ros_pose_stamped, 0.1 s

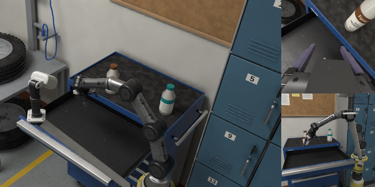R 479 284 1033, 59 -22 -78, -8 -97 22, 80. Camera -931 414 2119, 78 -23 -59, -19 -97 13
pose: {position: {x: 0.4787, y: 0.2835, z: 1.0329}, orientation: {x: 0.942, y: -0.002, z: 0.313, w: 0.118}}
gripper: {position: 0.0800}

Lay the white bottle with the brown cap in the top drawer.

pose: {position: {x: 0.5052, y: 0.2499, z: 1.0445}, orientation: {x: 0.923, y: -0.066, z: 0.358, w: 0.121}}
